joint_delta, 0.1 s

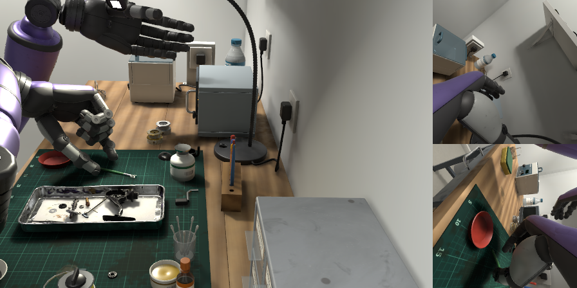R joints 76 -13 -93 103 18 -93 28, 574 291 34, 64 -26 -72, 37 93 0, 30, tips 26 43 218, 26 122 219, 11 76 130, -17 71 115, -37 69 104. L joints 18 23 16 142 15 -82 120, 739 524 331, 91 -41 -1, -37 -85 37, 168, tips 26 18 216, 37 -182 218, 7 -183 219, -22 -184 213, -49 -181 180. Torso joints 416. Camera 817 -739 563, 4 91 -42, 100 -3 3

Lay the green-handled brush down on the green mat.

R502500504502503497498499t500500499i500499500m500500500r500500500l500501500 Lt500500500i500500500m500500500r500500500
